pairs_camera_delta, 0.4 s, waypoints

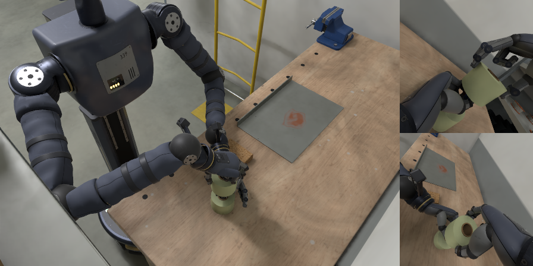R 68 125 880, 3 64 77, 96 -23 16, 69, tips 14 6 124, 23 90 125, 6 90 125, -10 43 56, -22 42 51. L 66 184 935, -42 78 -46, -90 -32 29, 0, tips 19 -38 124, 21 -54 125, 6 -34 78, -14 -121 116, -31 -112 97. Camera 933, -2 -64 -77

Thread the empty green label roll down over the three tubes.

R: position x=+3 y=-10 z=-16 rotation rx=+0.0 ry=+0.3 rz=+0.4 grip=-15 thumb thumb_x=+2 thumb_y=+23 thumb_z=-2 index index_x=-2 index_y=-13 index_z=+0 middle middle_x=+0 middle_y=-10 middle_z=-1 ring ring_x=+0 ring_y=-1 ring_z=+0 little little_x=+0 little_y=+0 little_z=+0 | L: position x=+0 y=+0 z=+0 grip=+1 thumb thumb_x=+0 thumb_y=+0 thumb_z=+0 index index_x=+0 index_y=-1 index_z=+0 middle middle_x=+0 middle_y=+0 middle_z=+0 little little_x=+0 little_y=+0 little_z=+0
